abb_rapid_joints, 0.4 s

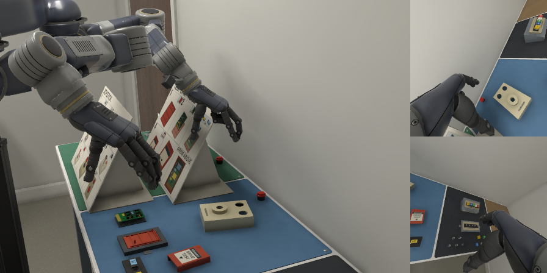R joints -28 96 77 124 -65 -101 -92, 392 -331 322, 0 0 -100, 100 0 0, 96, tips 15 -12 123, 21 106 124, 4 106 125, -13 107 122, -28 104 102. L joints 51 92 -101 114 50 -61 70, 492 153 224, 4 -1 -100, -99 11 -4, 96, tips 16 12 123, 24 -104 125, 6 -106 125, -10 -40 66, -21 -39 59. Torso joints 650. Base. Camera 654 -1076 666, -14 93 -34, 99 14 -4
T_ROB_R: MoveAbsJ [-27.7,95.9,76.7,124.0,-65.1,-100.7,-91.7], vmax, fine, tool0;
T_ROB_R: g_MoveTo 96.0;
T_ROB_R: Set_thumb [15.0,-12.1,123.1];
T_ROB_R: Set_index [21.1,105.7,124.2];
T_ROB_R: Set_middle [4.0,106.3,125.3];
T_ROB_R: Set_ring [-12.5,106.7,121.6];
T_ROB_R: Set_little [-28.1,104.4,102.2];
T_ROB_L: MoveAbsJ [50.5,92.3,-100.9,113.8,50.4,-60.9,70.2], vmax, fine, tool0;
T_ROB_L: g_MoveTo 96.0;
T_ROB_L: Set_thumb [15.6,12.0,123.0];
T_ROB_L: Set_index [23.8,-104.3,124.8];
T_ROB_L: Set_middle [6.1,-106.0,125.0];
T_ROB_L: Set_ring [-9.6,-40.1,65.8];
T_ROB_L: Set_little [-21.3,-38.5,59.2];
Set_torso [649.5];
Set_base [0.0,0.0,0.0];

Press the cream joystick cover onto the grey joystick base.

T_ROB_R: MoveAbsJ [-27.7,95.9,76.8,124.0,-65.0,-100.7,-91.7], vmax, fine, tool0;
T_ROB_R: Set_thumb [14.9,-12.0,123.1];
T_ROB_L: MoveAbsJ [39.1,86.8,-101.7,109.5,43.2,-77.8,90.8], vmax, fine, tool0;
T_ROB_L: Set_thumb [15.5,12.1,123.0];
T_ROB_L: Set_index [23.6,-105.4,124.0];
T_ROB_L: Set_middle [6.1,-106.2,125.0];
T_ROB_L: Set_ring [-9.6,-40.0,65.7];
T_ROB_L: Set_little [-21.0,-38.8,58.6];
Set_base [0.0,-0.1,0.0];
